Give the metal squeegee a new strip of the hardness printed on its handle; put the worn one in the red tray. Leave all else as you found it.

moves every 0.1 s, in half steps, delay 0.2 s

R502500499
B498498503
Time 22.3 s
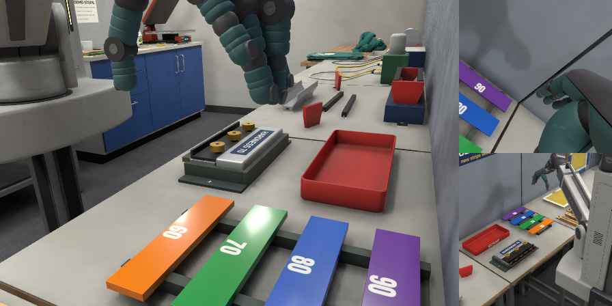C520 R495507310500600500590500456093t515490622i521603619m504605623r487605619l472601598e456464339

B492494509
B484487518
B477481527
B471475536
B465469543
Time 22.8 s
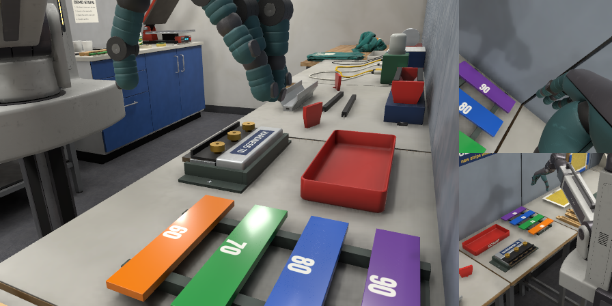C520 R494507314500600500592500461093t515490622i521603619m504605623r487605619l472601598e453464341

B460465549
B456461554
B454459558
B453458559
B453458559
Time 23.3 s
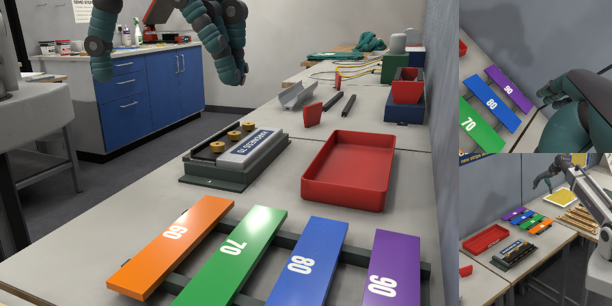C520 R487506326500600500598500478093t515490622i521603619m504605623r487605619l472601598e441464345

R501502498 B455459556
B457462553
B461466548
B466470542
B472476534
